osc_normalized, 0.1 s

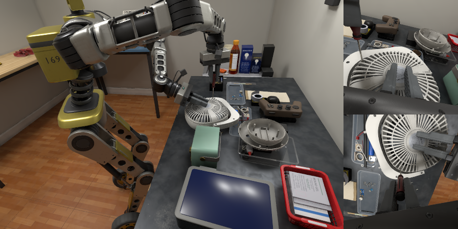R 513 -92 914, 0 0 -100, -100 5 0, 14. L 449 -153 843, 80 -46 -38, -49 -87 0, 16. Base. Camera 184 -796 1271, 15 81 -57, 97 -24 -8

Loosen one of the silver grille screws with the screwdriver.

[0.002, 0.000, -0.013, 0.002, -0.001, -0.008, 0.99, 0.000, 0.000, 0.000, 0.000, 0.000, 0.000, 0.72, 0.000, 0.000, 0.000]
